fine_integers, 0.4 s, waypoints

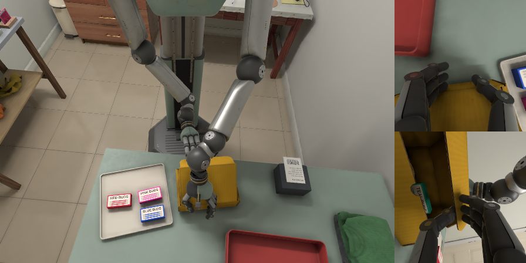R 505 11 136, 99 7 14, -13 -1 99, 1, tips 0 -11 146, 23 7 146, 0 8 146, -23 8 146. L 685 24 74, 47 4 -88, -18 -97 -14, 44, tips 0 31 145, 23 -30 146, 0 -31 146, -23 -32 147. Base. Camera 883 -53 942, -53 9 -84, 9 99 6
50461,1107,13631,10806,11542,13276,107,0,-1115,14567,2303,710,14571,0,762,14622,-2303,844,14618,68528,2393,7381,-29423,3256,-7342,4445,0,3143,14491,2303,-3036,14623,0,-3072,14613,-2303,-3181,14699,0,0,0

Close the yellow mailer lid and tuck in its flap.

51552,1703,11800,12283,12887,12353,297,0,-1215,14567,2303,810,14571,0,752,14620,-2303,929,14617,67750,2226,7602,-29355,3623,-7257,4851,0,3553,14501,2303,-3048,14616,0,-3084,14606,-2303,-2681,14599,-1,-2,-2
